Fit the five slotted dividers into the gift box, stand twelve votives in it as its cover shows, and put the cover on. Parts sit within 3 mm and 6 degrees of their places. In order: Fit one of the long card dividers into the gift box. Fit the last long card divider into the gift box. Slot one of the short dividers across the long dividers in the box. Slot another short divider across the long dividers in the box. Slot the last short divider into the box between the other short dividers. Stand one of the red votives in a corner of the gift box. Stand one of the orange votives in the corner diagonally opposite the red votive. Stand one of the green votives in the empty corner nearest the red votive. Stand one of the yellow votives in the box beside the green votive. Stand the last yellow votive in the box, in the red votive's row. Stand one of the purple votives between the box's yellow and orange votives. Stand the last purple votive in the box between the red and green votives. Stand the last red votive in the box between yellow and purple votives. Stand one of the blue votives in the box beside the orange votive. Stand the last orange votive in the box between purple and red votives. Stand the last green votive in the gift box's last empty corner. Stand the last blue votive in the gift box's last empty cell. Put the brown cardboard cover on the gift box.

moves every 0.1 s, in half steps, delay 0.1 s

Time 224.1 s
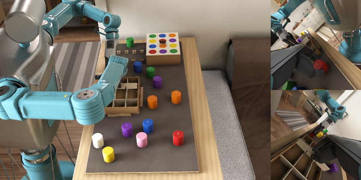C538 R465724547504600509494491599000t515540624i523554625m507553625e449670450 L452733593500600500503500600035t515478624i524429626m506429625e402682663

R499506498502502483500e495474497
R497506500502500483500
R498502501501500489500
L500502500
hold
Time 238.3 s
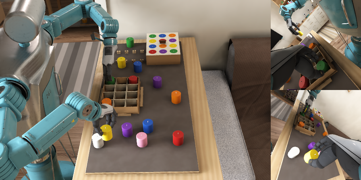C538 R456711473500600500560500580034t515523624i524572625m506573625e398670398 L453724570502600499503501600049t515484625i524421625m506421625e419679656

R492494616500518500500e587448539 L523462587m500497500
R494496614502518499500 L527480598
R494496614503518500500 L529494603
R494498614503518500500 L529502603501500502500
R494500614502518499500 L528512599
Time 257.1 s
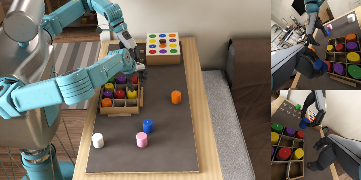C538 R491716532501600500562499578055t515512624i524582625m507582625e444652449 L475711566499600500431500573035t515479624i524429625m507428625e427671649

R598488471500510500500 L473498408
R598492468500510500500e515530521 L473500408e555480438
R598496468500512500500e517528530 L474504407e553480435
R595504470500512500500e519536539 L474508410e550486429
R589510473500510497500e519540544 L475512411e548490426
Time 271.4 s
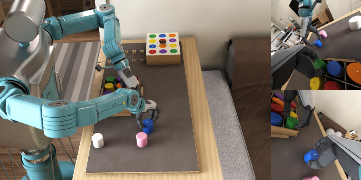C538 R494733494500600500573500569039t515520624i524574625m507574625e434659425 L477730527501600499431501573035t515477624i524427626m507427625e450679618

Rm500495499
Rt500509499i499495499m500495499
hold
L500500500t500493498i499504499m500503499
L500502500t500498500i500501500m500501500
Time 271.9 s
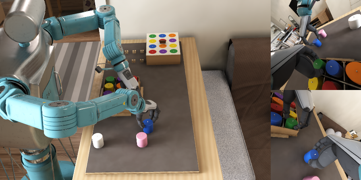C538 R494733494500600500573500569035t515522624i524572625m507572625e434659425 L477731527500600499431501573035t515477624i524427626m507427625e450679618

L500504500t500501500i500499500m500499500
L500504500t500501500i500498500
R500498500 L500498500t500501500i500498500m500498500
R500490500 L501476502500498500500t500502500i500497500m500497500
R500478500 L502452506500494500500t500507500i500495500m500494500e498466504
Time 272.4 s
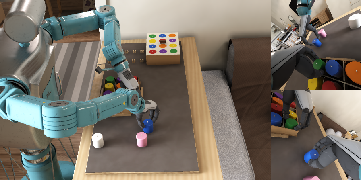C538 R494733494500600500573500568035t515522624i524572625m507572625e434659425 L477731527500600499431501573039t515479624i524425626m507425625e450678618

R500464500t501506499i500498500m500497499 L508446522500482500500t500509500i500493500m500493500
R498454501 L515456540500470500500t500508500i500495500
R498442501 L521468553500462500500
R498436504t500507499i500497500e487470500 L521478560501460502500
R495438519t500508498i499496499m500496499 L523484565501462502500
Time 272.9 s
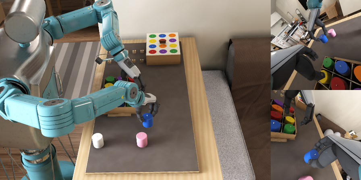C538 R494721494500600500573500568036t516522624i524572625m507573625e431654424 L481720537501600499416501555055t515488624i524418626m507418625e447671624

R491448539t500509498 L523488565500462500500
R485466557i499495499m499495499 L525492565500462500500m499500500
R484478565 L524492563500462500500
R482490569m500495499e517472546 L524492563500462500500e484488524
R482494572e518474550 L524492563502462499500
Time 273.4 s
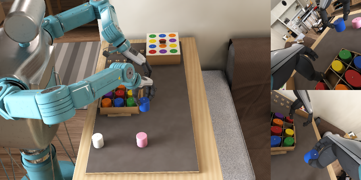C538 R491711506500600500573500568035t515522624i524572625m506572625e434647432 L487717554500600499403501522056t515489624i524418626m506418625e443670632

R481496571t500506499i500497499m500497499e517478548 L524494566503460500500
R481498571502500499500e517480551 L524494566501460502500
R481498571e518484556 L524494563500462500500
R481500571e516486557 L524496563500462500500
R484502571e515488558 L524496563500462500500
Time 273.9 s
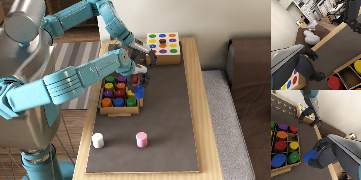C538 R486710525500600500573500568035t515522624i524572625m506573625e438642447 L493715571501600499401500487056t515489624i524418626m506418625e439669636

R484502571e512488558 L523496565503462500500
R481504571e512492561 L524494566503462500500
R481506571e510494562 L525494565500462500500
R481512568e510500562 L524496563500462500500
R483520564e509504560 L523498565502462499500
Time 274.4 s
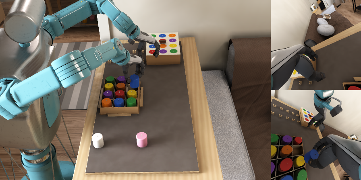C538 R481712544500600500573500568035t515522624i524572625m506572625e441640463 L499714588500600499412500453056t515489624i524418626m506418625e437668639

R487534550e511512551 L524496563502462499500
R491542533e516526528 L524496563500462500500
R496538517e517532512 L524498563501462502500
R500528503e515530503 L524500563501462502500
R502514499 L524496563502462499500
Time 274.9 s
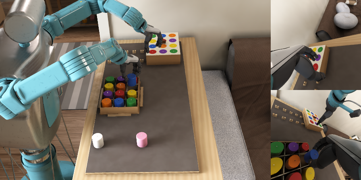C538 R478720554500600500573500568035t515522624i524572625m506572625e445646470 L506714605500600500433500425056t515489624i524418626m506418625e437668639

L523498565502462499500
L523500565500462500500
R500500500 L524502563500462500500
L524502563500462500500
L524506563502462499500
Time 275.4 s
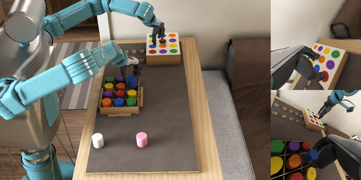C538 R478722554501600500573499568035t515522624i524572625m506572625e445647470 L512713622500600499463499407056t515489624i524418626m506418625e440669636

L524512563502462499500
L522518557502464499500
L515522543500470500500
L508524525500478500500
L503514510
